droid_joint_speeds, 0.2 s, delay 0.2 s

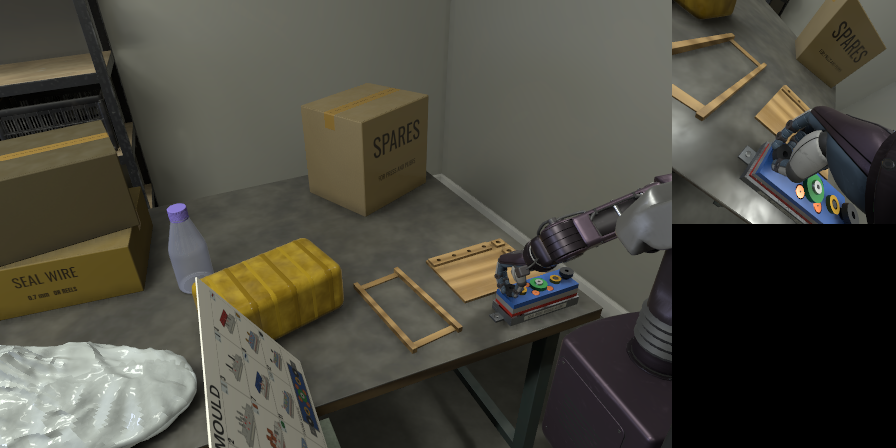R joints 117 39 -119 129 59 -62 90, 454 -66 74, 0 0 -100, 98 19 0, 13, tips 9 25 104, 21 45 104, 1 56 105, -8 34 49, -18 34 44. Torso joints 480. Base. Camera -255 405 741, 84 -14 -52, -20 -98 -7

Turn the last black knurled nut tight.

[0.12, -0.34, -0.11, -0.07, 0.18, -0.32, 0.72, 0.99, 0.000, 0.000, 0.000, -0.001, -0.005, -0.002, 0.000, 0.000, 0.000, -0.005, 0.004, -0.004, 0.000, 0.000, 0.000, -0.001, 0.000, 0.000, 0.00]
